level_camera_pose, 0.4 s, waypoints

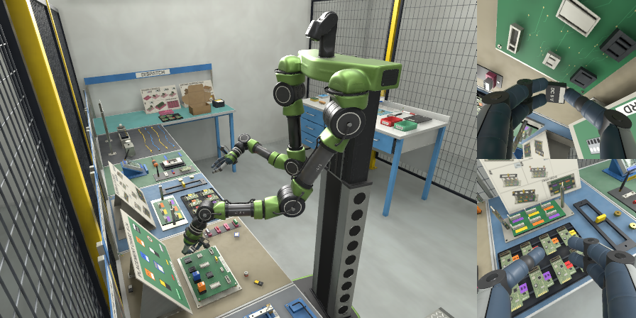R -173 793 1535, -82 57 -5, -5 0 100, 30, tips 0 -24 145, 12 23 146, -12 23 146. L -248 931 1040, -17 92 36, -64 17 -75, 19, tips 0 17 144, 12 -19 146, -12 -19 146. Base. Camera 1866, -2 43 90, 100 5 0
R457698634418557495495500600030t500500500i500500500m500500500 L438733510483592536436517425019t500500500i500500500m500500500 B500500500

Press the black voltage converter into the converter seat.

Ri500500501m500500501 L432736505504600504411506455004t500478490i500520492m500521491
